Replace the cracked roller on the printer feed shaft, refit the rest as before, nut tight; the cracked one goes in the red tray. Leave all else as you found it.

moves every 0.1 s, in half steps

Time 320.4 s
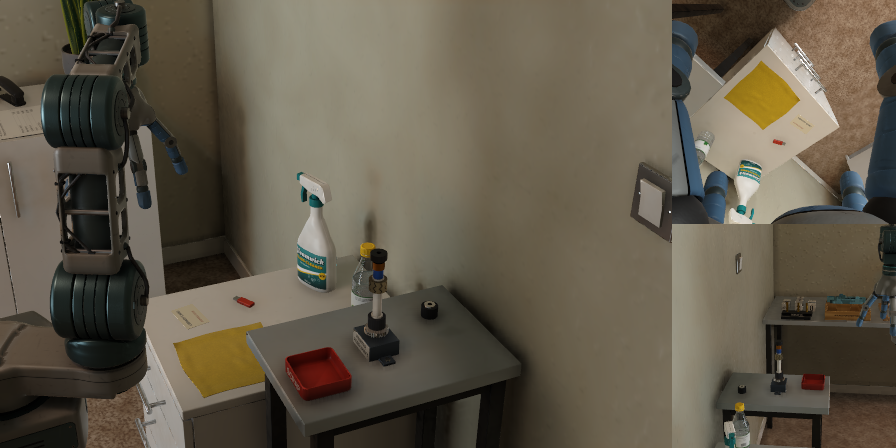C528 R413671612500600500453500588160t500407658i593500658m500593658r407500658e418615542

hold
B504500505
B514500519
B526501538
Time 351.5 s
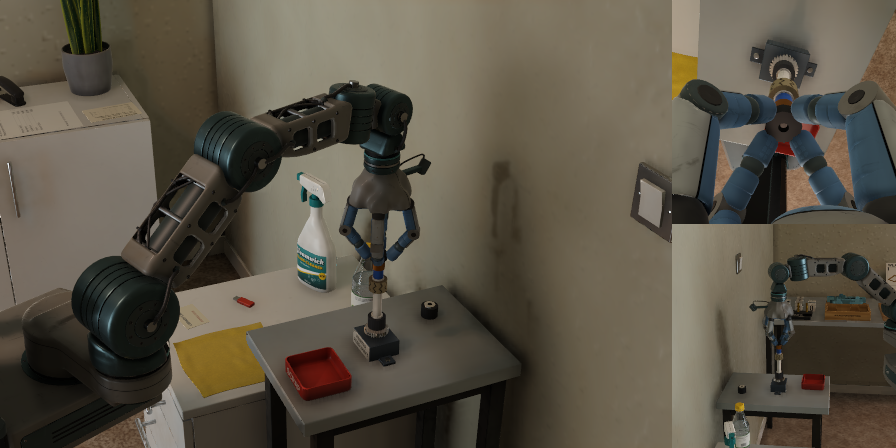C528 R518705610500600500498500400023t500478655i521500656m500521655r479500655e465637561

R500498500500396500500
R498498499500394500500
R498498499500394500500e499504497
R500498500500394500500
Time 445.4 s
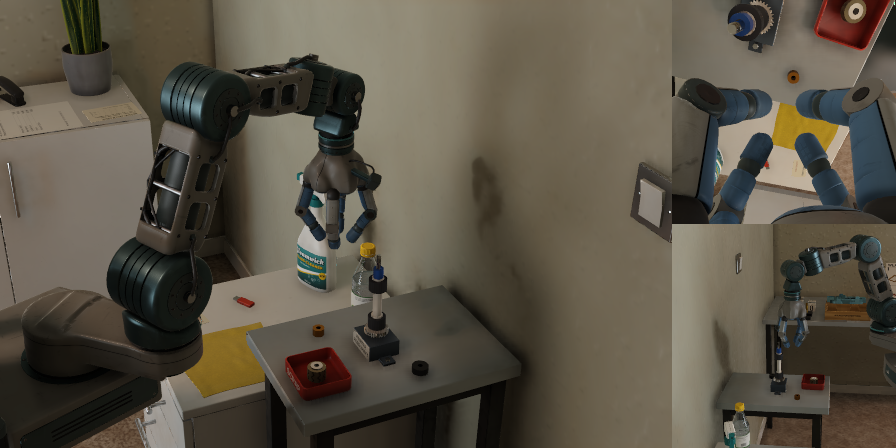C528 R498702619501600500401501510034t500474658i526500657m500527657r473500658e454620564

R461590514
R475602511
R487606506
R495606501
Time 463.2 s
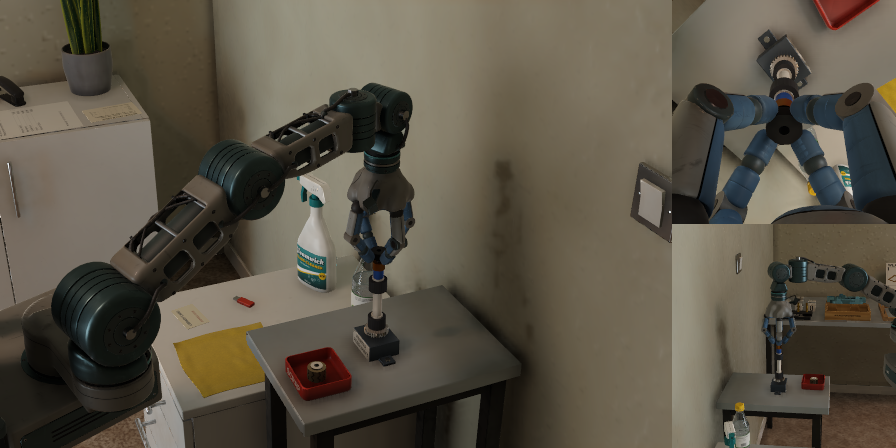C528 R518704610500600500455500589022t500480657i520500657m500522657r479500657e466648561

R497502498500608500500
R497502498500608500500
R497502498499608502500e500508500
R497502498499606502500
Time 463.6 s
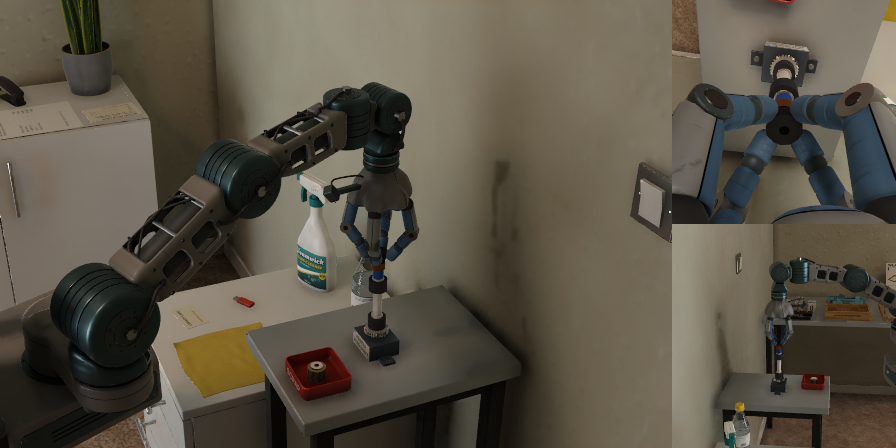C528 R518704610500600500523500597023t500480657i520500657m500522657r479500657e464648562

R497502498499606502500
R497502498500608500500
R496502500500608500500
R496502500500608500500
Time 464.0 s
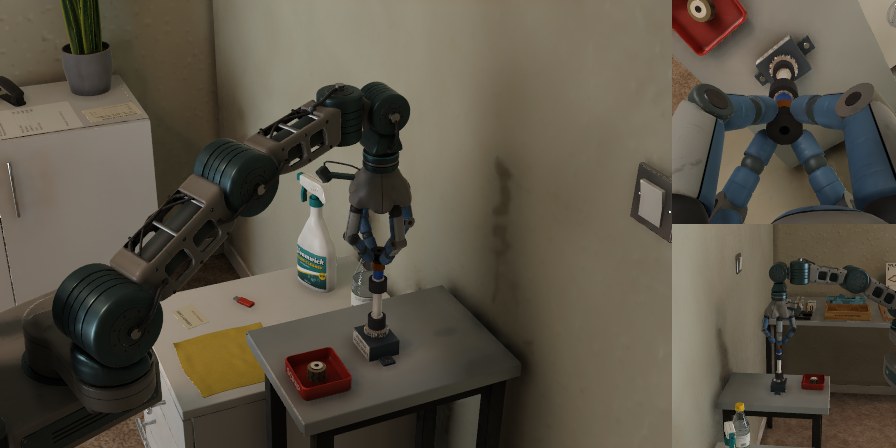C528 R518704610501600500590499544022t500480657i521500657m500522657r479500657e463648564

R497502501499608502500e501500503
R497502501499608502500e504500486
R497502501500606500500
R497502501500606500500
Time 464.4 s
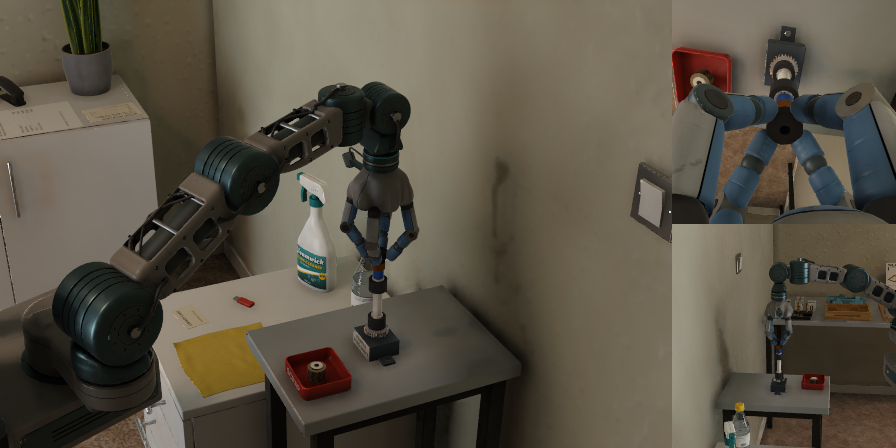C528 R518705610501600500595500468022t500480657i521500657m500522657r479500657e463647564

R499502502502608501500i485501493m500485493r513501494
R499502502502608501500i485501493r513501494
R499502502499608502500i485501493r513501494e502498504
R499502502497606501500i485501493r513501494e501496487
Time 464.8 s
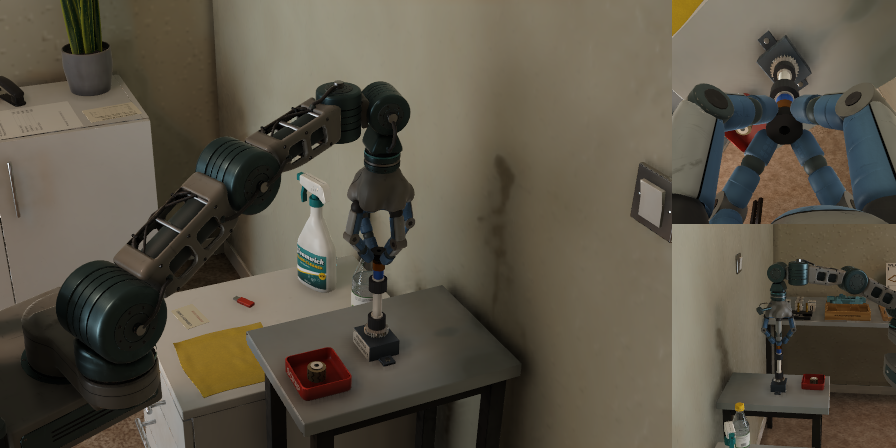C528 R518705610500600500543500410022t500480657i521500657m500522657r479500657e464649567

R500502500500606500500i486501493r513501494e500498481
R500502500500608500500i486501493r513501494e503506483
R502502501500608500500i486501493m500486493r513501494e505504487
R502502501500600500500i486501493r513501494
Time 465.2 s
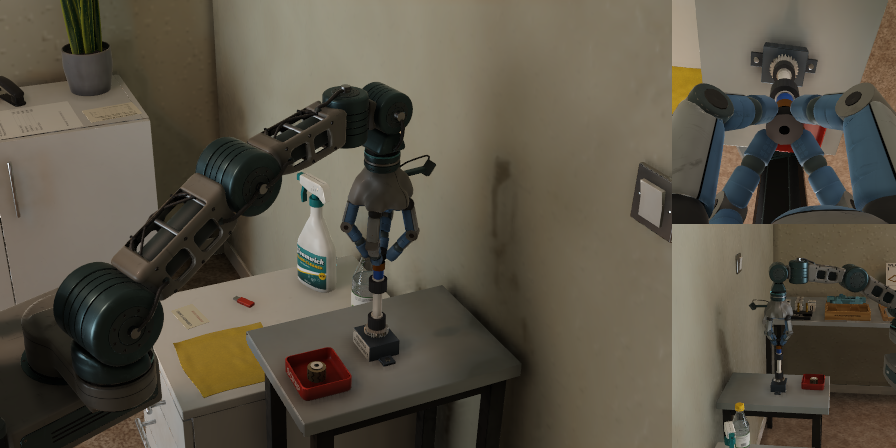C528 R518705610500600500467500406022t500480657i521500657m500521657r479500657e464648563

R500502500500562500500i486501493r513501494
R500502500500522500500i486501493r513501494
Rt500508496i486501493r513501494
R500502500500500500500i486501493r513501494
Ri486501493r513502494
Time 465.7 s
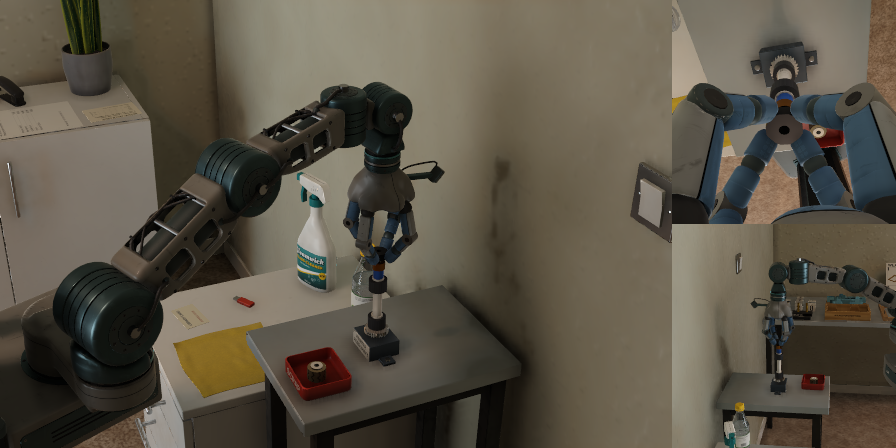C528 R518705610500600500449500414022t500480657i521500657m500521657r479500657e464648564

Ri486502493r513502494
Rt500506497i489501495m500489495r510501495
R500502500500498500500t500502499i496500498m500496498r503500498
R500502500500494500500t500499500i501500500m500501500r499500500
R500502500500484500500t500497500i503500500m500503500r497500500e499504506
R500502500500470500500t500495500i505500500m500505500r495500500
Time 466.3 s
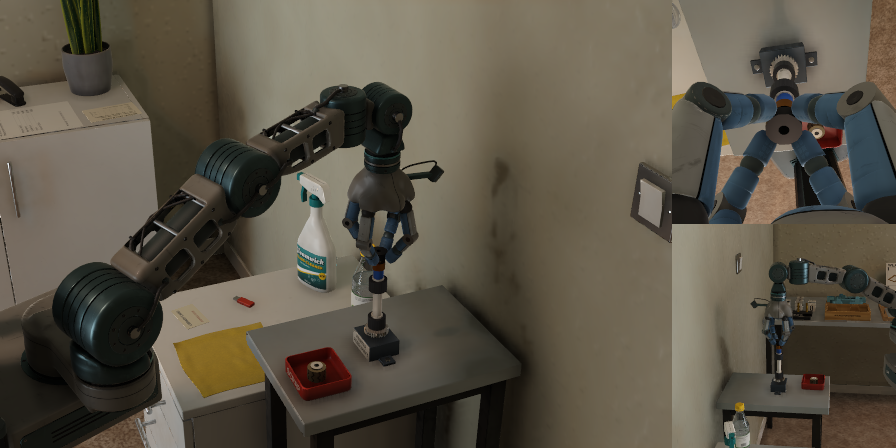C528 R518705610500600500453500412026t500478657i522500657m500523657r477500657e464649564

R500502500500438500500t500492500i508500500m500508500r493500500
R500498500500408500500
R501498498500396500500t500496501m500503501r497500501e503498495
R500500500500394500500i501500501
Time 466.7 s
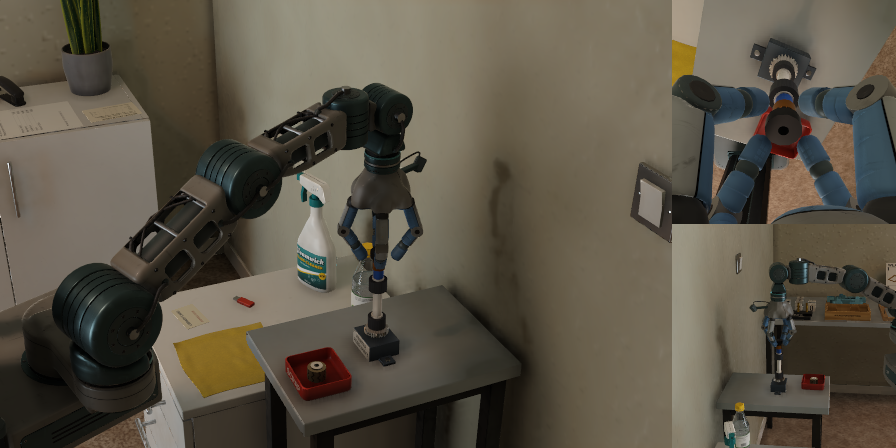C528 R518705610500600500510500401041t500470657i530500657m500530657r471500657e464648563

R499500502500392500500
R499500497500392500500e500506500
R500498500500394500500
R499498502500394500500
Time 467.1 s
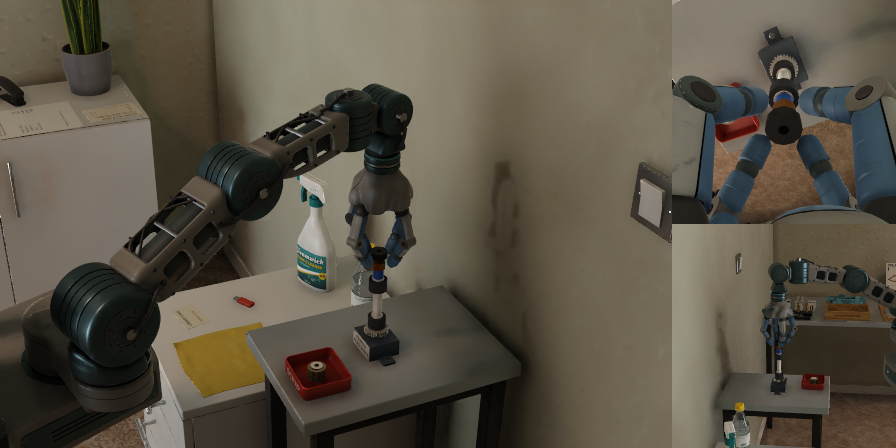C528 R518705610500600500572500430040t500470658i530500658m500530658r471500658e465649562

R500500500500394500500e499498497
R501502498500394500500
R497500501500394500500
R501500498500394500500e499502497
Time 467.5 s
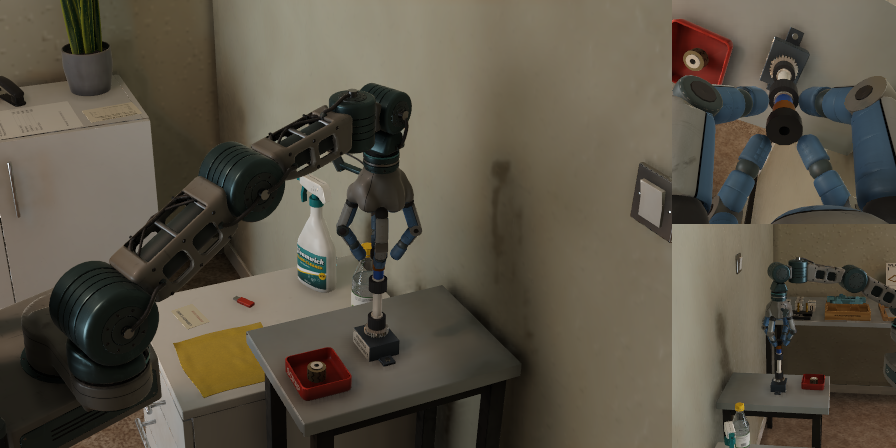C528 R518705610500600500599500512040t500470658i530500658m500530658r471500658e466649561

R501500498500394500500
R497500501500392500500e495498501
R500500500500394500500
R497500501500394500500e496502502
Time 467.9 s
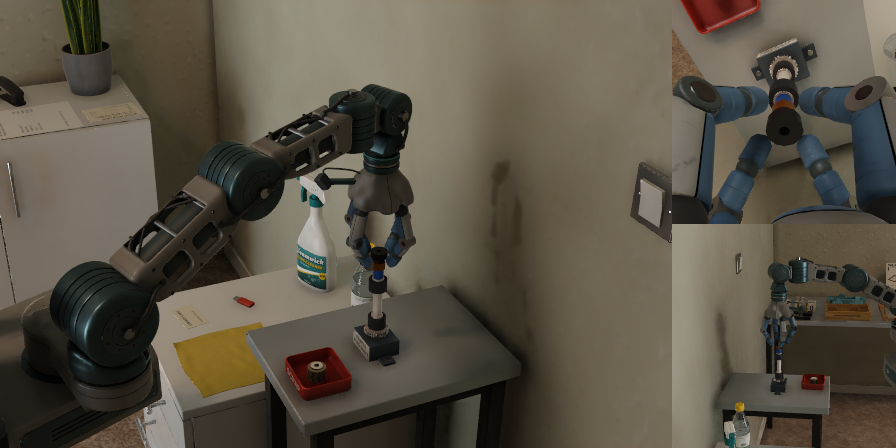C528 R518705610500600500561500579040t500470658i529500658m500530658r471500658e466648561

R500498500500394500500
R500498500500392500500e498504503
R503500499500392500500
R499500502500394500500e489510514
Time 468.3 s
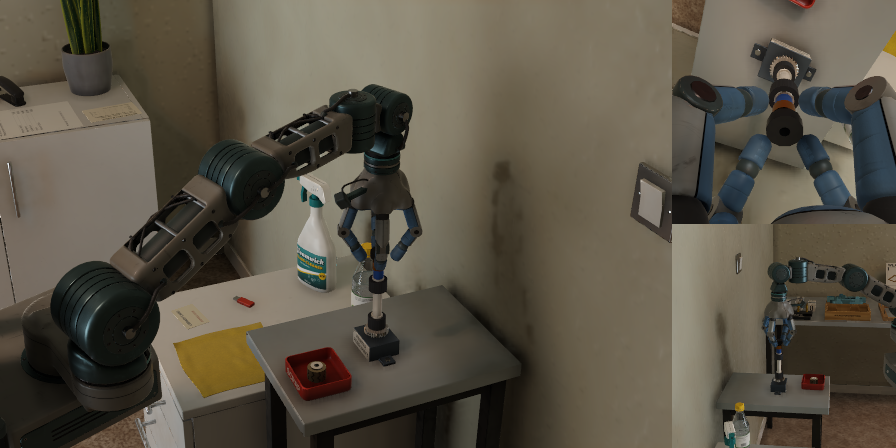C528 R518705610500600500486500599040t500470658i529500658m500530658r471500658e466647561

R500498500500394500500
R496500502500392500500
R500500500500392500500e499498497
R500500500500394500500
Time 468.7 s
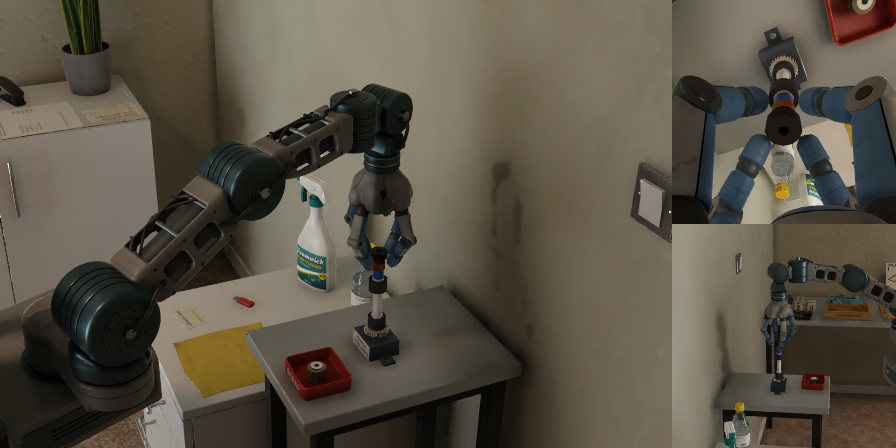C528 R518705610500600500420500560040t500470658i529500658m500530658r471500658e466648561

R497498501500394500500e497504501
R501498498500394500500
R500500500500394500500e502498497
R502502501500394500500
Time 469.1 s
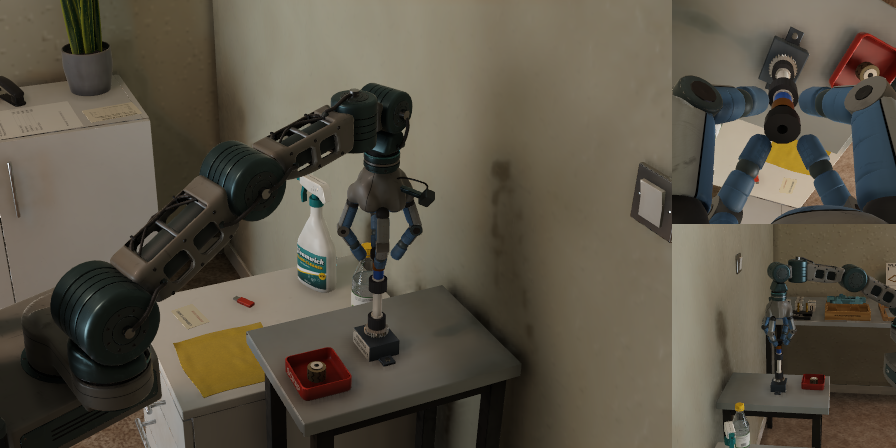C528 R518705610500600500401500486040t500470658i529500658m500530658r471500658e466648561

R499500502500394500500e523506493
R501498498500400500500
R501502498502438501500
R498502499502478501500
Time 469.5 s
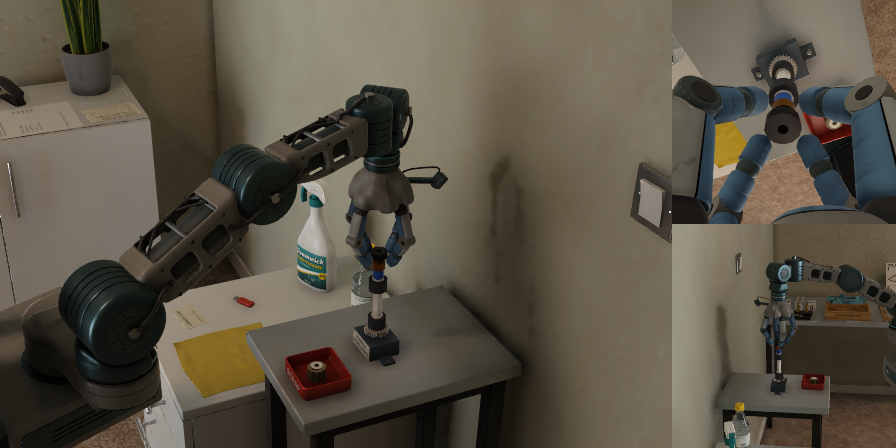C528 R518705610500600500431500428040t500470658i529500658m500530658r471500658e470649560

hold
R500500500
Rt500506500i494500500m500495500r505500500
hold
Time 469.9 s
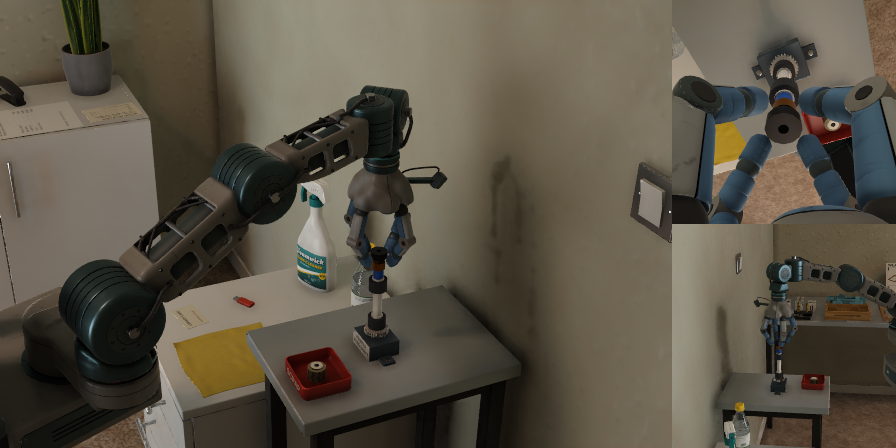C528 R518705610500600500432500427039t500471658i529500658m500529658r471500658e470649560

Rt500506500i494500500m500494500r506500500
Rt500506500i494500500m500494500r506500500
Rm500494500r505500500
R500500500500502500500t500504498i494500497m500495497r505500497
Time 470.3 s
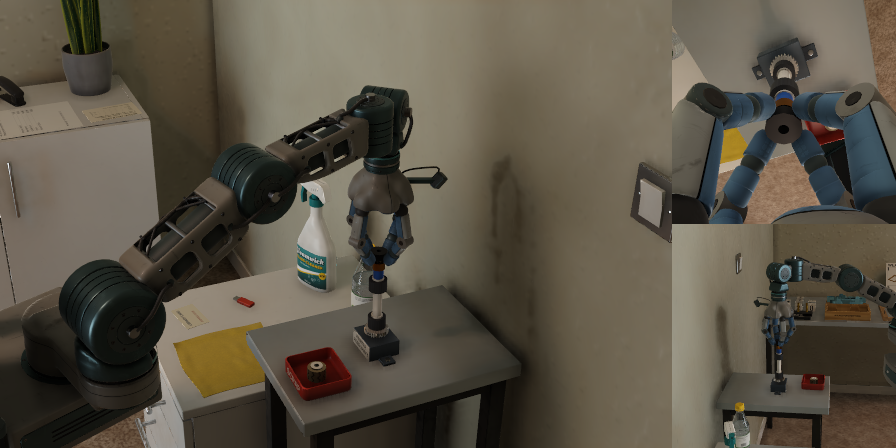C528 R518705610500600500432500427026t500478658i523500658m500522658r478500658e470648560

R500500500500506500500t500509495i486500492m500488493r512500493
R500500500500522500500t500511494i483500491m500485492r515500492
R498498499500544500500i483500491m500485492r516500492
R498498499500572500500t500510495
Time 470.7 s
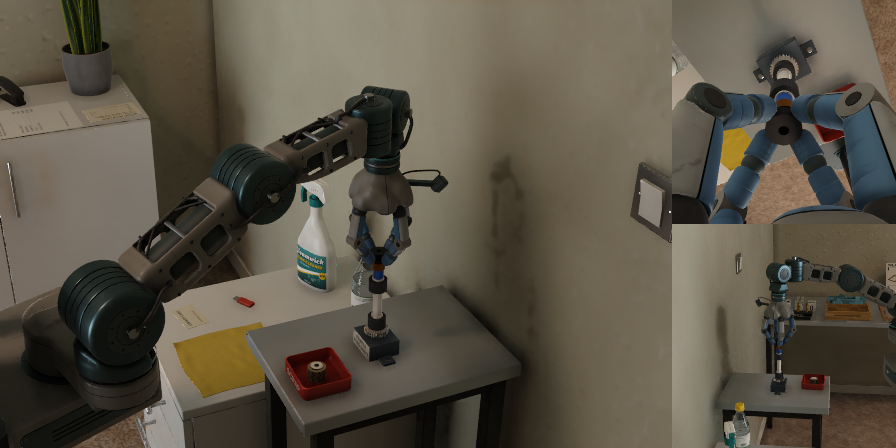C528 R518705610500600500424500435023t500479657i521500657m500521656r479500657e469649560

R498498499500592500500t500509496i485500493m500487494r513500494
R498496499500604500500t500510495i483500492m500486493r516500493
R500498500500606500500t500512494i481500491m500484492r518500491
R498498499500606500500t500513494i480500490m500483491r519500490
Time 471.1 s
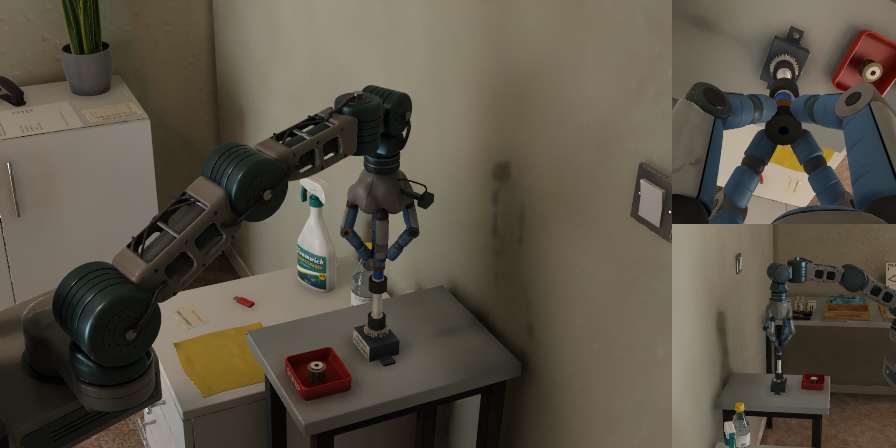C528 R518705610500600500400500508023t500479657i521500657m500521656r479500657e466648560

R498496499500604500500
R500498500499604502500t500512494
R500498500499606502500
R498498499500606500500
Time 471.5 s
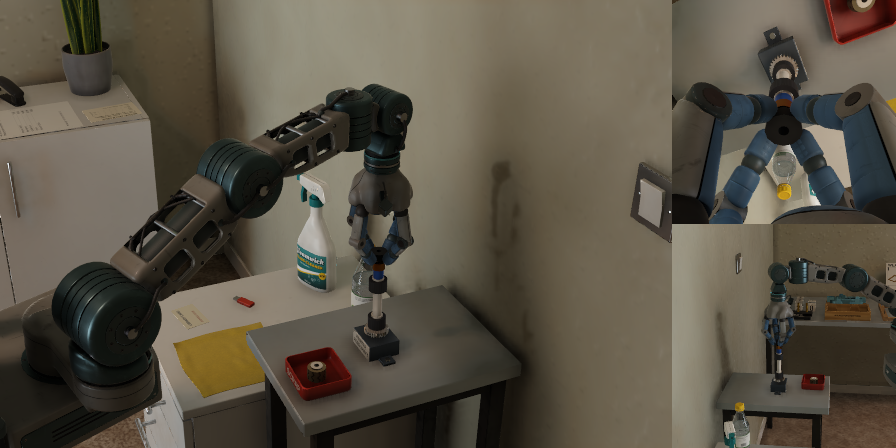C528 R518705610500600500435500576022t500479657i521500657m500521656r479500657e465648562

R498496499500604500500
R498498499500604500500
R498498499500606500500
R498498499500604500500
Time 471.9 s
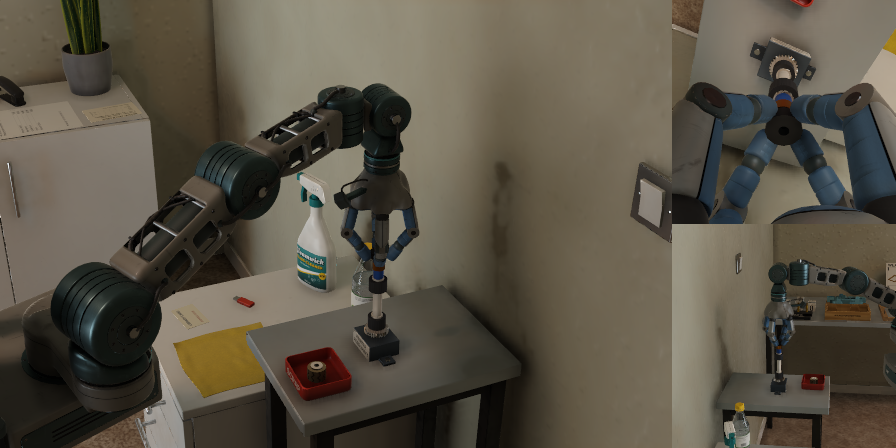C528 R518705610500600501507499600022t500479657i521500657m500521656r479500657e464650565

R498498499499604502500e502492489
R498498499499604502500
R498498499500610500500e507476476
R498498499500608500500
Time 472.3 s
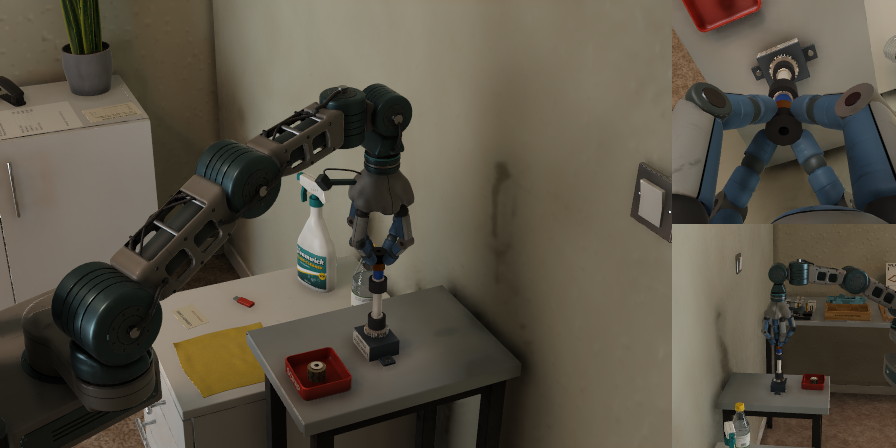C528 R518705610500600499573500568022t500479657i521500657m500521656r479500656e464647563

R498496499502612501500
R498496499502608501500
R498498499500606500500
R498498499500606500500
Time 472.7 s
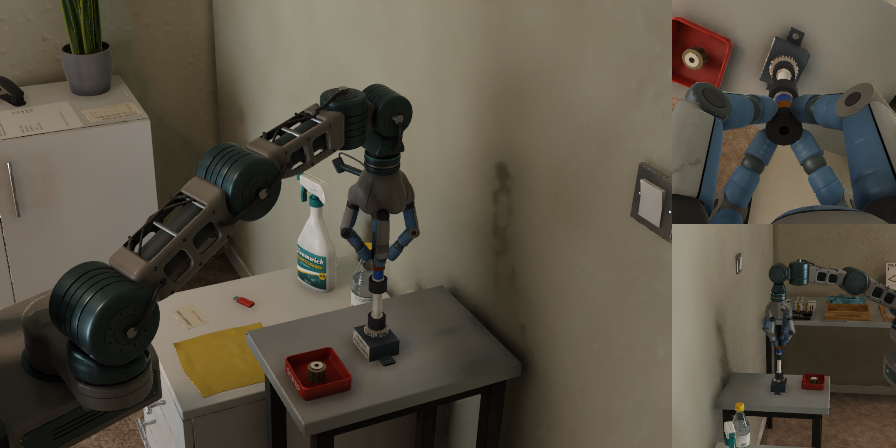C528 R518705610500600500600500494022t500479656i521500657m500521656r479500656e464650564

R498498499500606500500
R498496499500604500500e499494495
R498498499498604499500e504468465
R498496499500606500500
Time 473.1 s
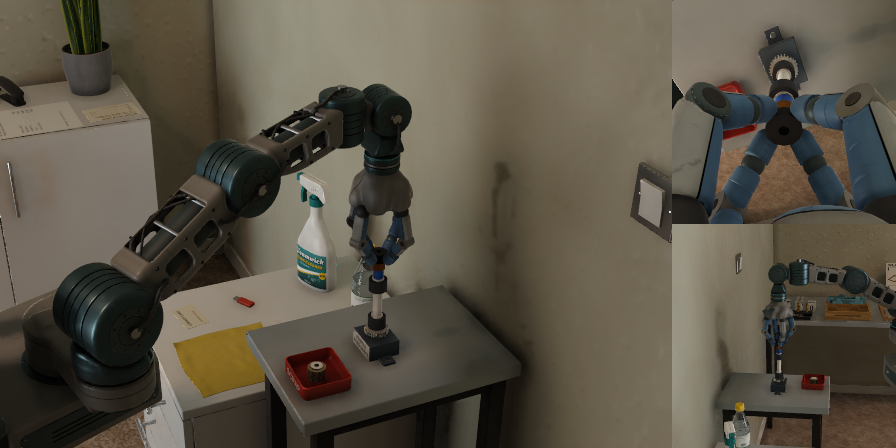C528 R518705610500600500574500433022t500479657i521500657m500521656r479500656e464647563

R498498499502612501500
R498496499500608500500e504456489
R498498499500604500500
R498498499503606499500
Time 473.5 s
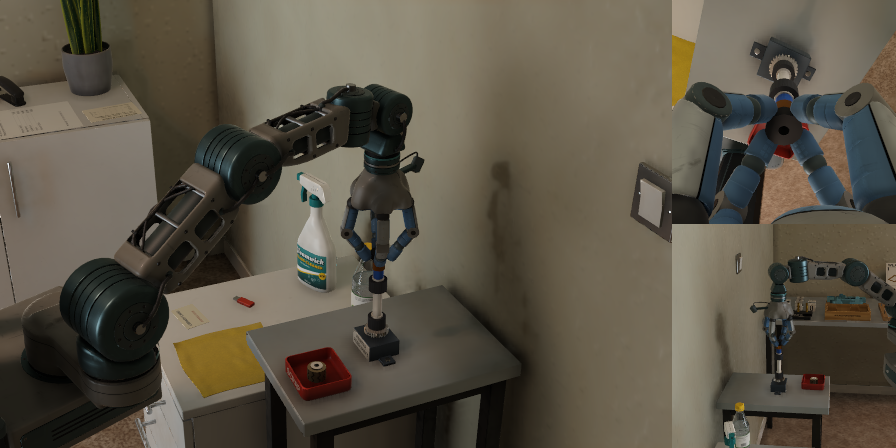C528 R518705610500600500495500400022t500479656i521500657m500521656r479500656e465641562

R498496499500600500500
R498498499500562500500
R498498499500522500500
R498496499t500510495i483500491m500486493r515500492
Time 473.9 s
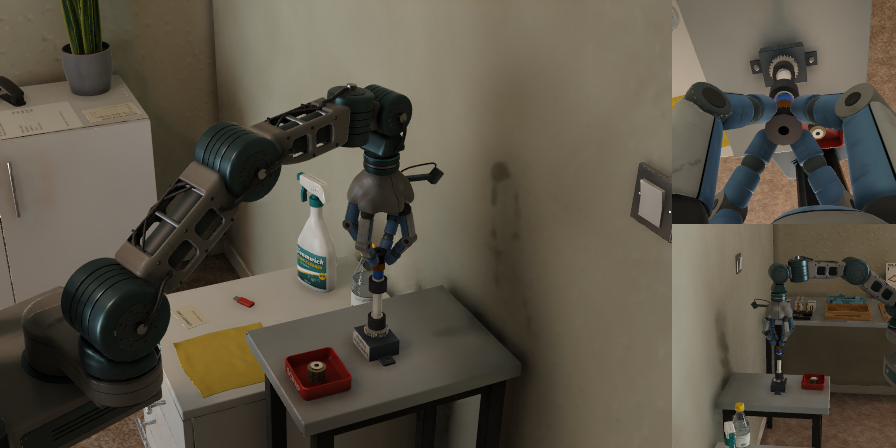C528 R518705610500600500450500413022t500479657i521500657m500520656r479500656e464641561

Rt500511495i481500490m500484493r517500491
Rt500509496i484500492m500487494r514500493
Rt500503499i495500498m500496498r505500498
R498498499500496500500t500499500i501500500m500501500r499500500
R498498499500486500500t500497500i503500500m500503500r497500500
